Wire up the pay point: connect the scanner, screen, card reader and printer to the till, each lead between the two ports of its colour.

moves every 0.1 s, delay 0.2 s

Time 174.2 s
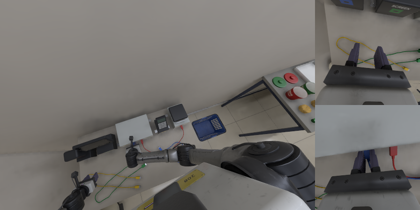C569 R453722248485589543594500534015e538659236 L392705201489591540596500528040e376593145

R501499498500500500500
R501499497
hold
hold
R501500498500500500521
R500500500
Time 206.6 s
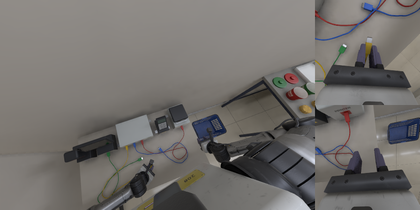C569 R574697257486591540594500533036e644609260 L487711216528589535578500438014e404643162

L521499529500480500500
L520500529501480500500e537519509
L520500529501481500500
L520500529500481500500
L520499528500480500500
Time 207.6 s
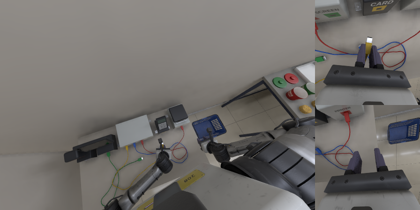C569 R574697257486591540594500533036e644609260 L508711246498589545600500505014e446662170

L517513527501483500500
L509523521500489500500
L502529515
L496523512
L495512512
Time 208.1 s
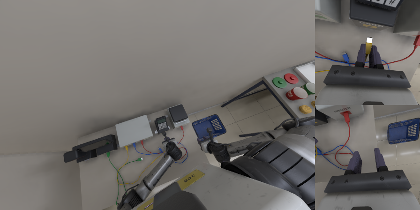C569 R574697257486591540594500533036e644609260 L515718259485589543594501533014e466663181

L497504509
hold
hold
hold
hold
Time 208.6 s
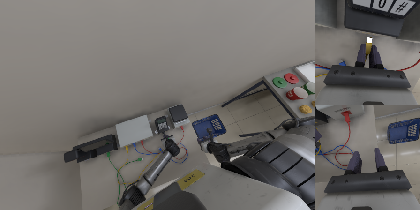C569 R574697257486591540594500533036e644609260 L514723263485589543595500533014e467663185

L498499503
L497498506
L496498509501500500500
L496499511
L496499512502499500500e497499510
L495499514502499501500
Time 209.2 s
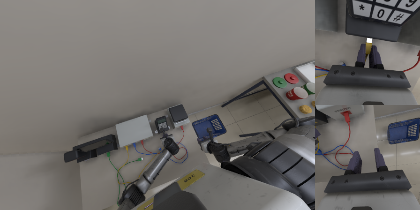C569 R574697257486591540594500533036e644609260 L513722266485589543595500532014e467663186

L494499516502500501500
L493498519503500501500
hold
L494498515
R499499504500500500500
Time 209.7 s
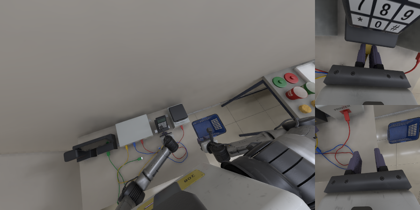C569 R574697257486591540594500533036e644609261 L512722269485589543594500533014e466662190

hold
L495499514
L496499510503500501500
L497499506502500500500
L499499501501500500500
R499500502 L500499498500500500500
L500499497
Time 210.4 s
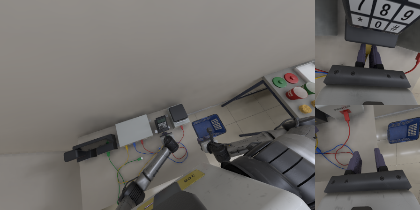C569 R574697257486591540594500533036e644609261 L512722268485589543594500533014e466662189

hold
hold
L500500498500500500521
L500500500
hold
hold
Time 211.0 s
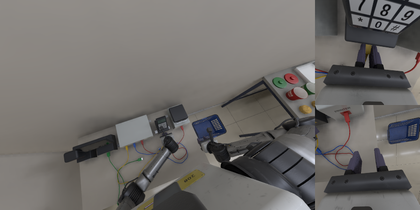C569 R574697257486591540594500533036e644609260 L512722268485589543595500533014e466662188

hold
hold
hold
hold
L501492497
L501483493500500500507
